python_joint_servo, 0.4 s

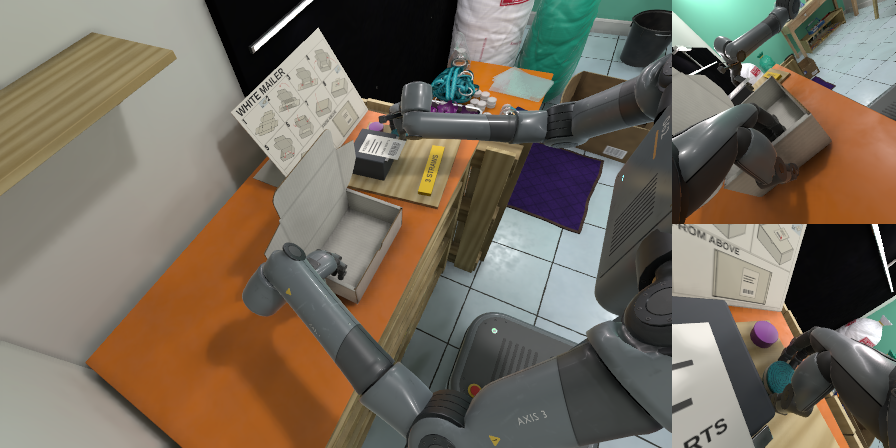R joints 23 27 -22 84 -2 -86 73, 630 -336 888, -1 0 -100, 63 -78 0, 47, tips 16 13 123, 26 76 125, 6 76 124, -15 70 121. L joints 32 41 -22 83 91 -86 -73, 564 202 909, -1 -11 -99, 10 99 -11, 32, tips 17 -22 123, 26 -71 124, 6 -71 124, -15 -71 121. Torso joints 722. Camera 290 452 1641, 38 -44 -81, -86 -48 -14
right.servo_j([0.402, 0.478, -0.376, 1.472, -0.032, -1.495, 1.282])
right.gripper.move(0.047)
right.move_thumb(0.016, 0.013, 0.123)
right.move_index(0.026, 0.076, 0.125)
right.move_middle(0.006, 0.076, 0.124)
right.move_ring(-0.015, 0.070, 0.121)
left.servo_j([0.553, 0.720, -0.389, 1.453, 1.586, -1.503, -1.267])
left.gripper.move(0.032)
left.move_thumb(0.017, -0.022, 0.123)
left.move_index(0.026, -0.071, 0.124)
left.move_middle(0.006, -0.071, 0.124)
left.move_ring(-0.015, -0.071, 0.121)
torso.move(0.722)

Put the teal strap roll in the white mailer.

right.servo_j([0.414, 0.486, -0.357, 1.516, -0.021, -1.546, 1.258])
right.gripper.move(0.032)
right.move_thumb(0.018, 0.027, 0.122)
right.move_index(0.025, 0.067, 0.123)
right.move_middle(0.006, 0.072, 0.123)
right.move_ring(-0.015, 0.069, 0.121)
left.servo_j([0.553, 0.723, -0.386, 1.459, 1.588, -1.506, -1.262])
left.move_index(0.025, -0.071, 0.124)
left.move_ring(-0.015, -0.072, 0.121)
